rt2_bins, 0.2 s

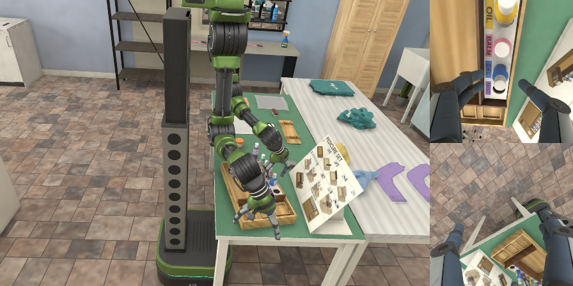R 208 -621 1075, 0 0 -100, -88 47 0, 126, tips 0 -75 146, 12 74 147, -12 74 147. L 376 -166 933, 0 -1 -100, 98 20 0, 58, tips 0 38 145, 12 -37 146, -12 -37 146. Base. Camera 10 -1308 1866, 4 83 -56, 100 -1 7

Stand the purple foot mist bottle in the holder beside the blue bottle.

0 128 128 128 128 128 128 0 128 128 128 128 128 128 128 128 128 127 137 155 130 128 129 134 128 128 128 128 128 128 128 128 128 128 128 128
